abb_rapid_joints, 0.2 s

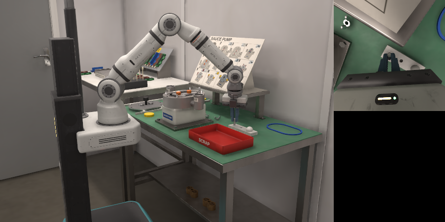R joints 26 39 95 11 44 -78, 600 -229 48, 10 10 -99, 69 -72 0, 8. Torso joints 420. Base. Camera -307 -1525 529, 38 89 -27, 92 -40 -2
MoveAbsJ [25.9,38.9,94.7,10.9,44.1,-77.6], vmax, fine, tool0;
g_MoveTo 8.4;
Set_torso [419.5];
Set_base [0.0,0.0,0.0];

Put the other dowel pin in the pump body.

MoveAbsJ [27.0,34.0,97.3,10.5,46.5,-78.1], vmax, fine, tool0;
g_MoveTo 0.4;
Set_base [0.2,0.0,0.0];
